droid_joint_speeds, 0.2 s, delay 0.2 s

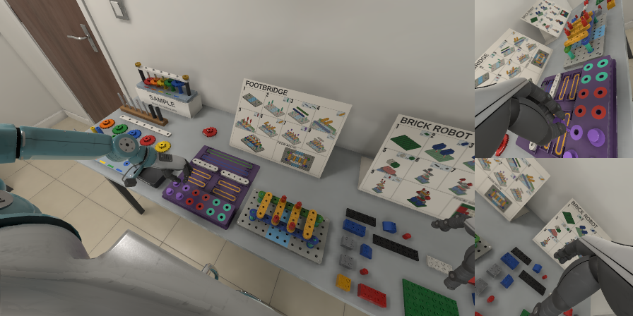R joints 89 81 -103 140 -139 64 -108, 383 -294 254, 0 0 -100, 100 0 0, 96, tips 15 -12 123, 21 106 124, 4 106 125. L joints 40 81 -78 100 122 -18 -64, 369 376 95, 5 -5 -100, -70 71 -8, 6, tips 15 -36 123, 24 -54 125, 5 -60 126. Torso joints 397. Base. Camera 110 33 669, 58 28 -77, 43 -90 0

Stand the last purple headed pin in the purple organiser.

[0.00, 0.00, 0.00, 0.00, 0.00, 0.00, 0.00, 0.00, 0.000, 0.000, 0.000, 0.000, 0.000, 0.000, 0.000, 0.000, 0.000, -0.06, -0.05, 0.02, -0.06, 0.05, 0.03, -0.09, 1.00, 0.000, 0.000, 0.000, 0.000, 0.000, 0.000, 0.000, 0.000, 0.000, 0.000, 0.000, 0.000, 0.00]
